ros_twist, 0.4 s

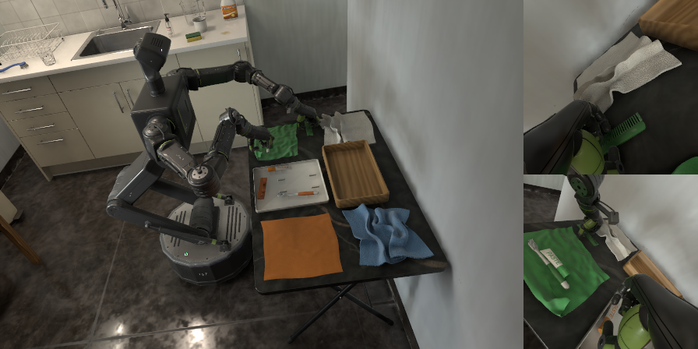R 414 -135 98, 0 0 -100, 94 33 0, 15, tips 17 26 107, 17 68 108, 7 43 74, -10 40 66, -21 39 60. L 623 110 -3, 0 1 -100, -100 -6 0, 14, tips 17 -25 106, 18 -64 108, 6 -43 73, -10 -40 65, -21 -39 59. Base. Camera 547 -1335 1029, -10 74 -66, 99 0 -15

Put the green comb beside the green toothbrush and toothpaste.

right_twist: {linear: {x: 0.000, y: 0.000, z: 0.000}, angular: {x: 0.00, y: 0.00, z: 0.00}}
right_gripper: {position: 0.015}
right_thumb: {thumb_x: 0.000, thumb_y: 0.000, thumb_z: 0.000}
right_index: {index_x: 0.000, index_y: 0.000, index_z: 0.000}
right_middle: {middle_x: 0.000, middle_y: 0.000, middle_z: 0.000}
right_ring: {ring_x: 0.000, ring_y: 0.000, ring_z: 0.000}
right_little: {little_x: 0.000, little_y: 0.000, little_z: 0.000}
left_twist: {linear: {x: 0.000, y: 0.000, z: 0.000}, angular: {x: 0.00, y: 0.00, z: 0.00}}
left_gripper: {position: 0.000}
left_thumb: {thumb_x: 0.000, thumb_y: -0.003, thumb_z: 0.000}
left_index: {index_x: 0.001, index_y: 0.006, index_z: 0.000}
left_middle: {middle_x: 0.000, middle_y: 0.000, middle_z: -0.007}
left_ring: {ring_x: 0.000, ring_y: 0.000, ring_z: -0.007}
left_little: {little_x: -0.001, little_y: 0.000, little_z: -0.006}
cmd_vel: {linear: {x: 0.000, y: 0.000}, angular: {z: 0.000}}
